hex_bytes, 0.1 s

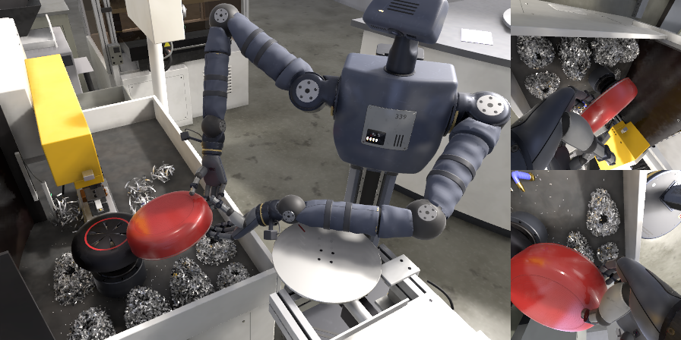R -160 777 890, -31 30 -90, 30 93 20, 62, tips 15 8 124, 21 86 125, 4 85 125, -13 86 122, -28 88 109. L -114 749 786, -94 -20 29, 23 -97 8, 96, tips 15 12 123, 21 -98 126, 4 -106 125, -13 -107 121, -28 -104 102. Camera 1061, 0 60 80, 100 -1 0

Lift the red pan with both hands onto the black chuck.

7C37F882E7FC8718375B0800800800800800800800800800800800800800800800801800800800800800000800800800800800800800800800800800800800800800
